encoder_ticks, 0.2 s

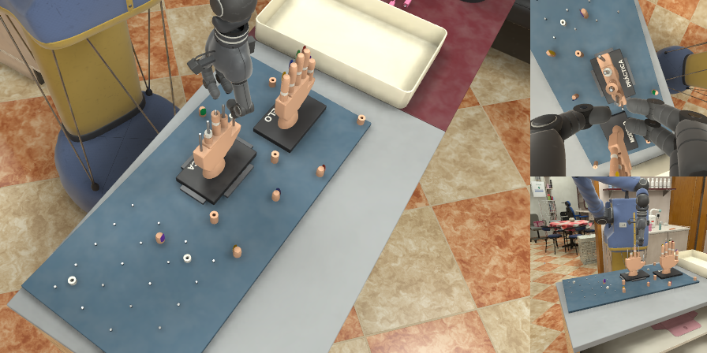R joints 130 18 -115 111 -68 33 8, 657 5 230, -3 -3 -100, -99 13 3, 19, tips 0 -22 159, 15 20 161, -15 20 160. Torso joints 613. Camera 1225 -416 1101, -37 36 -85, 63 78 6
3524,2248,744,3306,1271,2424,2134,19,0,-22,159,15,20,161,-15,20,160,613

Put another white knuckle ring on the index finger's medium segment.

3517,2224,753,3315,1288,2410,2129,19,0,-22,159,15,19,161,-15,21,160,611
